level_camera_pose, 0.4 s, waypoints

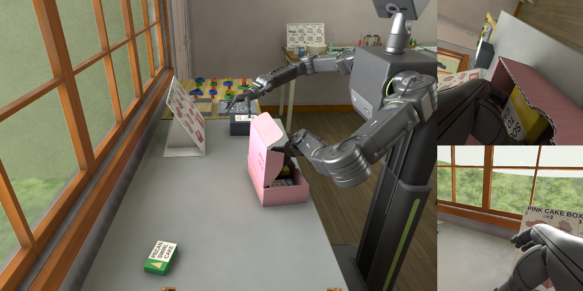R 78 510 1233, -22 74 -63, -95 -31 -3, 81, tips 13 -10 103, 17 89 104, 3 89 105, -11 91 103, -24 88 86. L 214 659 1022, -43 90 -5, 14 1 -99, 58, tips 11 -1 104, 17 -71 105, 3 -71 105, -12 -67 102, -23 -68 92. Base. Camera 706, -1 48 88, 100 2 0
R519627558478574437405469497081t500500500i500500500m500500500r500500500l500500500 L553665506457590495514501401058t500500500i500500500m500500500r500500500l500500500 B500500500

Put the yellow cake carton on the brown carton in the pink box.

Rl500501499 L553666505458591494514500401066t500505500i500494500m500494500r500494500l500495500
